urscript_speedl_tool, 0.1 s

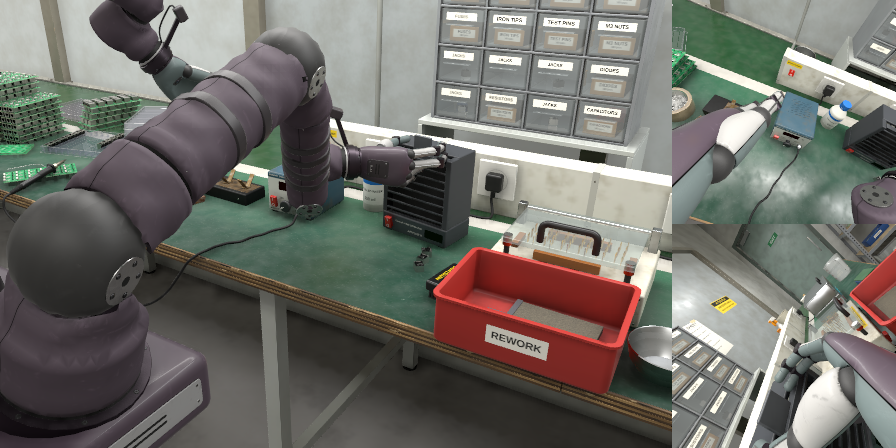R 171 373 1176, 67 2 74, 74 4 -67, 64, tips 15 -4 139, 24 77 140, 6 74 140, -9 34 62, -22 34 56. L -211 316 1172, 67 66 -33, -7 -38 -92, 31, tips 61 -119 82, 27 -159 110, 4 -170 116, -18 -161 111, -41 -133 101. Camera 577, 0 42 91, 100 0 0

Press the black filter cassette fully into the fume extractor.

speedl(in_tool([-0.002, 0.002, -0.007, 0.00, 0.00, 0.00]), a=5) # right
rq_move(111) # right
set_thumb([-0.004, 0.021, -0.006]) # right
set_index([0.000, 0.000, 0.000]) # right
set_middle([-0.004, 0.015, -0.008]) # right
set_ring([0.003, 0.011, 0.016]) # right
set_little([0.006, -0.001, 0.025]) # right
speedl(in_tool([0.000, 0.000, 0.000, 0.00, 0.00, 0.00]), a=5) # left
rq_move(185) # left
set_thumb([0.000, 0.000, 0.000]) # left
set_index([0.000, 0.000, 0.000]) # left
set_middle([0.000, 0.000, 0.000]) # left
set_ring([0.000, 0.000, 0.000]) # left
set_little([0.000, 0.000, 0.000]) # left
